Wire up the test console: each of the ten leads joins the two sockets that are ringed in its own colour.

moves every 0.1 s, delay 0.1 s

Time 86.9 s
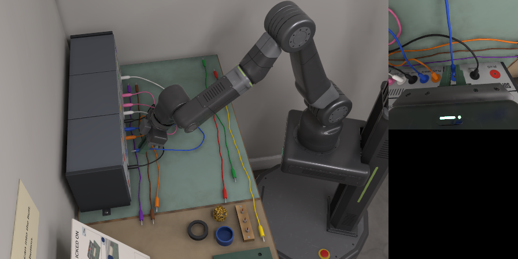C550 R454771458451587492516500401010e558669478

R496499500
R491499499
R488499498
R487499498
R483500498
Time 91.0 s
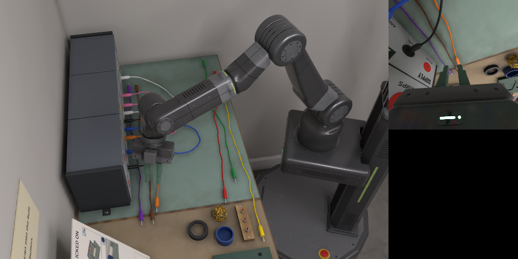C550 R466766423495593464599500487021e551675470

R505508491501491500500
R502502498
hold
hold
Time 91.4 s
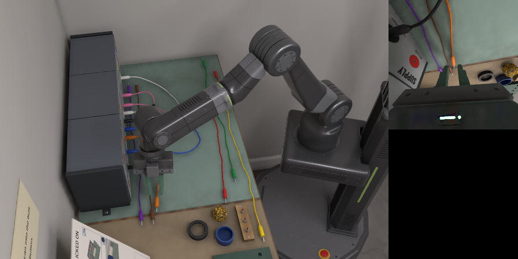C550 R468771418501594466600500502021e548678466

R502509499
R503518498500499500500
R503520497
R502517498
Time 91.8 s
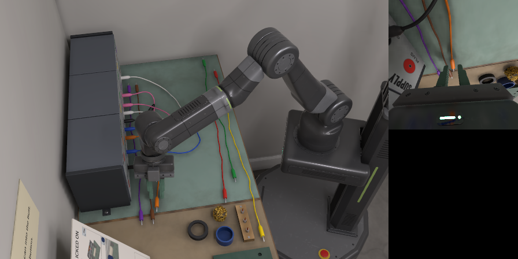C550 R468776417501594466600499503021e547679465

R502511499
R502506500
R502502500
hold
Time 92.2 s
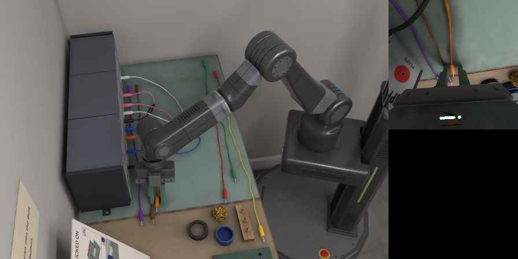C550 R468780417501594466600500503021e545681464

hold
R501500501500499500479
hold
hold
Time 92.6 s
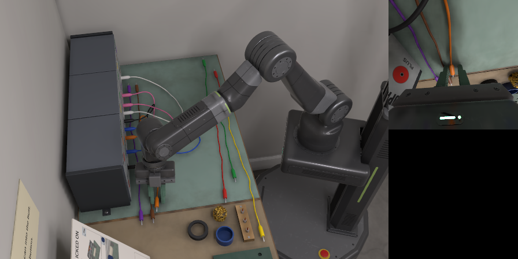C550 R468780417501594466600500504021e545681464

hold
hold
hold
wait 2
R500486504500503500500
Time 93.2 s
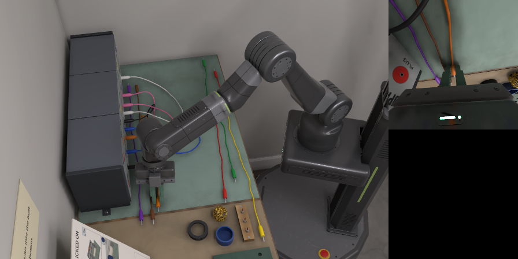C550 R468781417502594466600500504011e545681464

R500471508500506500500
R500458513500510501500
R500454518500515501500
R500459523500521500500
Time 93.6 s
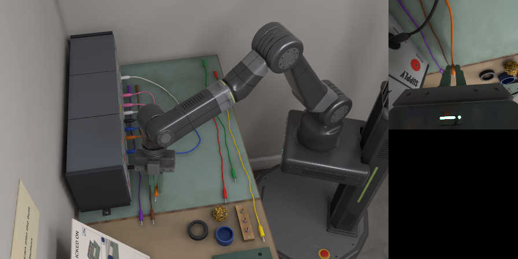C550 R468768421497594466600500492011e550676467

R500467526500526500500
R501475526500528500500
R502480526500528500500
R501483526500528500500
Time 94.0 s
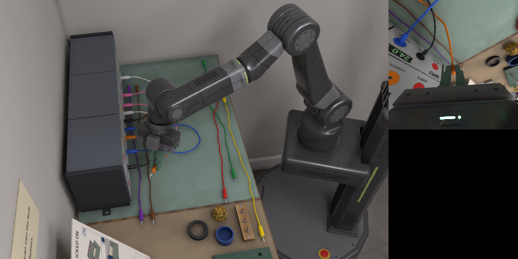C550 R468754431485594469589500455011e560668475

R501483527500529500500
R501483527500529500500
R500484526500529500500
R496487525501529500500
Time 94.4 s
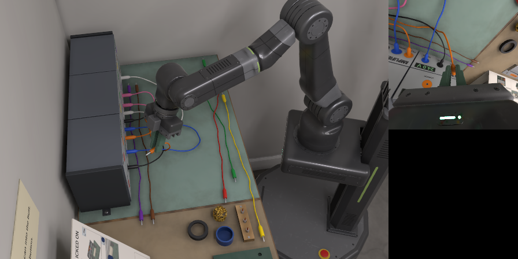C550 R468747443473594478562500421011e567664480

R491490522501528500500
R481497514500524500500
R473504506500520500500
R475507502500514500500
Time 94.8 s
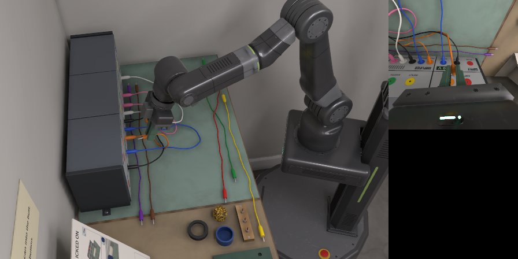C550 R461745450467594491527500404011e567663480

R482506500500509501500
R491502500
R498500500500501500500
hold
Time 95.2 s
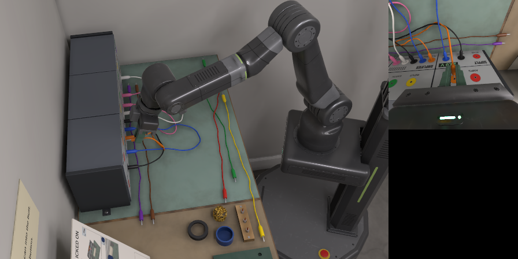C550 R454747450466594495516500401011e560667477

hold
R499498500
R496498500
R492499500
R488499499
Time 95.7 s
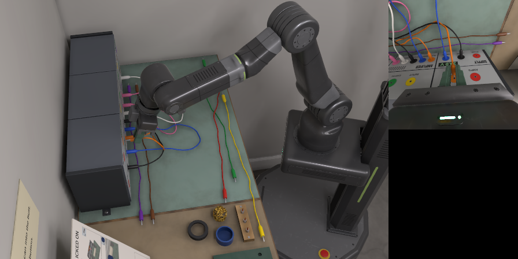C550 R453747450467594495516500401011e559668476

R483500498
R480500498
R484501498
hold
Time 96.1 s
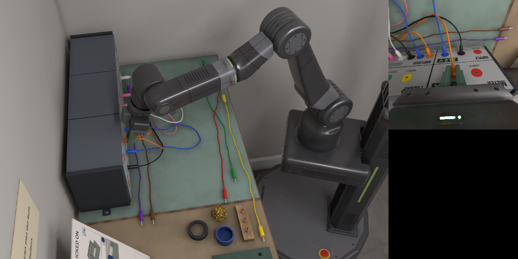C550 R448747449469595495516500401011e553672474

hold
R495500500
R500499500499500504510
R501498501
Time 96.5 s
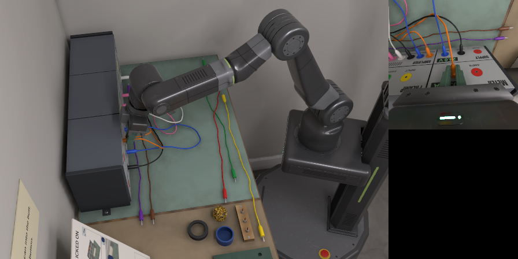C550 R448747449469595495516500401011e553672475

R501498501
hold
hold
hold
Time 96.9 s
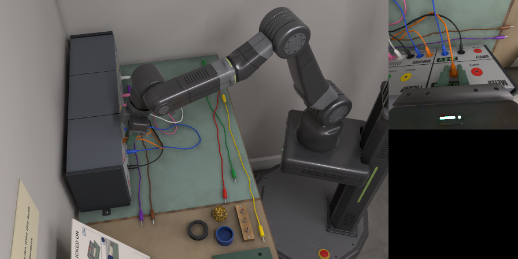C550 R448747449467594495516500401021e554671475

hold
hold
R513485502500498500500
R523473502500495500500
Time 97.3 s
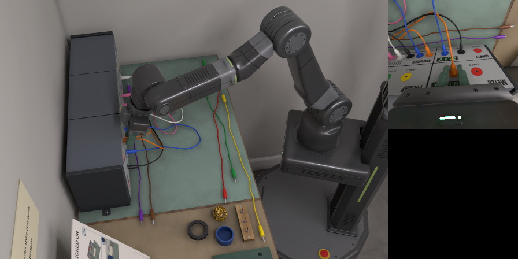C550 R448747449466594495516500401021e555671475

R527474493499486502500
R522487482499477502503
R515500475499473503500
R509509472498471503500
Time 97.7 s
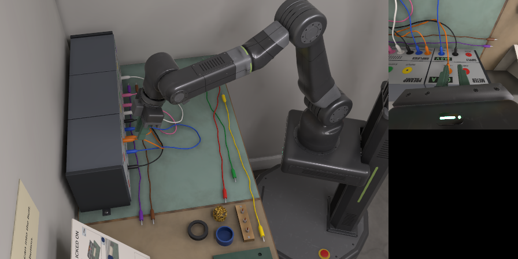C550 R458738446466593487535500407021e564665478

R506514471498471503500
R505516471498472503500
R505517471497471502500
R506517471497471502500
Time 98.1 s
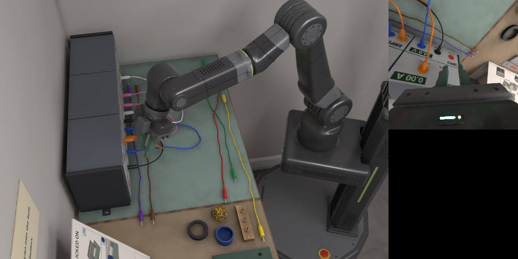C550 R461745431473591469575500434024e562667476

R506519471497471502500
R507522470496472502500
R507532470496473501500
R507540471496474501500
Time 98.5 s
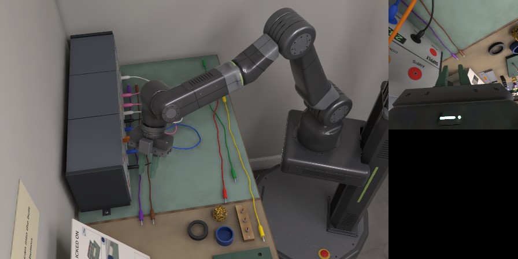C550 R463753419485589457594500466024e556671472

R505538476496480501500
R504529484497488500500
R503515493499494500500
R502505499
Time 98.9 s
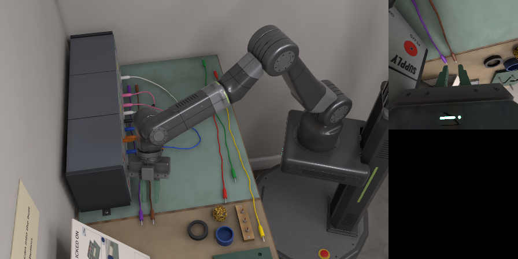C550 R465769409498587450600500495024e547679466

hold
hold
hold
hold
R501507498500501500500
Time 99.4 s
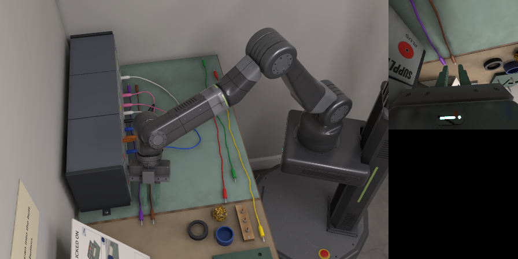C550 R465770408499587450600500497024e546680466

R501516495500502500500
R501520494500503500500
R501517496
R501511498
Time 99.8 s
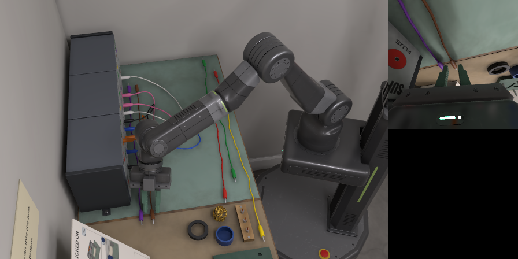C550 R465777406498587450600499494024e544682464

R501506500
R501503500
hold
hold
